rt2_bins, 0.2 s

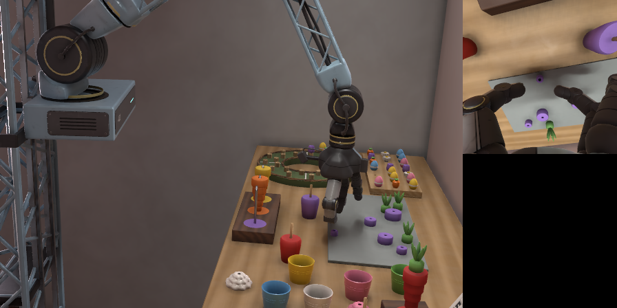R 700 -95 62, 0 0 -100, 38 92 0, 52, tips 0 -39 160, 30 124 157, 0 36 162, -30 125 157. Base. Camera 416 -1494 636, 2 96 -29, 100 -1 3

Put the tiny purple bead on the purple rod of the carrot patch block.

0 128 127 119 128 128 128 185 128 133 126 128 128 128 128 123 126 128 128 128 128 128 128
